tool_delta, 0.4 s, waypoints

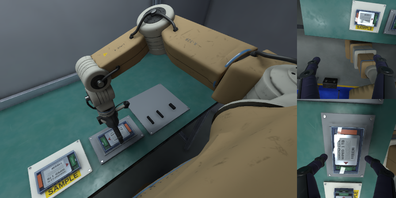R -142 527 284, 0 100 0, 59 0 -81, 92, tips 0 -55 146, 0 53 147. L -338 305 -41, 0 100 0, 71 0 70, 126, tips 0 75 146, 0 -74 147. Base. Camera 576, 0 75 66, 100 0 0

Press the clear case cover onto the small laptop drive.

R520512421500500500509t500496500i500505500 L500500500500500500500
